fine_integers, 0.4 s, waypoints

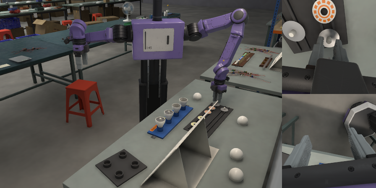R 310 -470 328, 0 0 -100, -97 24 0, 75. L 298 372 48, -1 0 -100, -92 -40 1, 23. Base. Camera 1653 -230 770, -90 7 -43, 8 100 -1
30972,-46971,32763,-19345,24727,-66,7467,29827,37157,4831,26280,-17203,-137,2277,0,0,0

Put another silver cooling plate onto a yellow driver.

30979,-46993,32744,-19345,24729,-62,7467,29840,37170,3275,26333,-17237,2,2277,-5,0,-3
